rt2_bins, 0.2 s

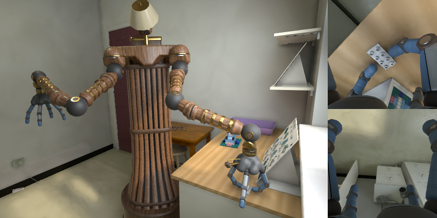R 230 -701 286, 0 0 -100, 98 17 0, 195, tips 0 -110 179, 109 0 179, 0 109 179, -109 0 179. L 745 434 6, -1 0 -100, -60 -80 0, 40, tips 0 30 162, 146 0 157, 0 -30 163, -144 0 159. Base. Camera 1487 -11 566, -98 8 -20, 9 100 -4

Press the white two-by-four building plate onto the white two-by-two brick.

0 128 128 128 128 128 128 0 128 128 128 128 128 128 128 128 128 128 128 128 128 128 125 128 128 128 202 128 128 128 128 128 128 128 128 128 128 128 128 128 128 128
